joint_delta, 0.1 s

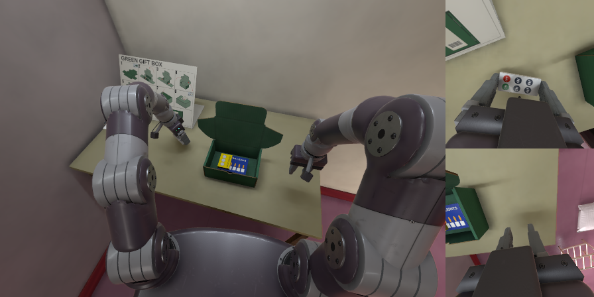R joints 7 3 20 119 0 33 2, 373 -227 143, 8 -1 -100, -14 -99 0, 34. L joints 13 42 15 78 18 38 -68, 563 259 60, 18 -16 -97, -66 -75 0, 85. Torso joints 647. Base. Head 6 53. Camera 15 7 715, 60 6 -80, 10 -100 0

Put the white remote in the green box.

R500501500499500500500500 L500502499498499503501497 B500500500
